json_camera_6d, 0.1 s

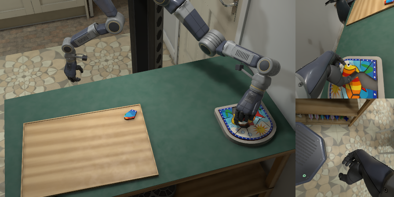R -402 -138 2091, 28 19 94, -40 92 -7, 32, tips 15 23 124, 21 70 125, 4 70 125, -12 70 122, -28 73 109. L 373 81 1420, 1 68 73, 62 -58 52, 25, tips 15 -19 125, 15 -73 126, 6 -44 67, -10 -42 60, -22 -40 54. Base. Camera 1984, -2 -68 -74
{"right": {"position": [-0.402, -0.138, 2.091], "rotation": [0.874, 0.351, -0.336, -0.395, 0.916, -0.070], "gripper": 0.032, "thumb": [0.015, 0.023, 0.124], "index": [0.021, 0.070, 0.125], "middle": [0.004, 0.070, 0.125], "ring": [-0.012, 0.070, 0.122], "little": [-0.028, 0.073, 0.109]}, "left": {"position": [0.373, 0.081, 1.420], "rotation": [-0.782, -0.451, 0.431, 0.623, -0.580, 0.525], "gripper": 0.025, "thumb": [0.015, -0.019, 0.125], "index": [0.015, -0.073, 0.126], "middle": [0.006, -0.044, 0.067], "ring": [-0.010, -0.042, 0.060], "little": [-0.022, -0.040, 0.054]}, "base": [0.000, 0.000, 0.000]}

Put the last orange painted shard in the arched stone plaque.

{"right": {"position": [-0.402, -0.138, 2.091], "rotation": [0.874, 0.351, -0.336, -0.395, 0.916, -0.070], "gripper": 0.031, "thumb": [0.015, 0.023, 0.124], "index": [0.021, 0.070, 0.125], "middle": [0.004, 0.070, 0.125], "ring": [-0.012, 0.070, 0.122], "little": [-0.028, 0.072, 0.109]}, "left": {"position": [0.383, 0.079, 1.423], "rotation": [-0.781, -0.449, 0.433, 0.624, -0.582, 0.522], "gripper": 0.010, "thumb": [0.015, -0.025, 0.124], "index": [0.016, -0.067, 0.125], "middle": [0.006, -0.044, 0.067], "ring": [-0.010, -0.042, 0.060], "little": [-0.021, -0.040, 0.054]}, "base": [0.000, 0.000, 0.000]}
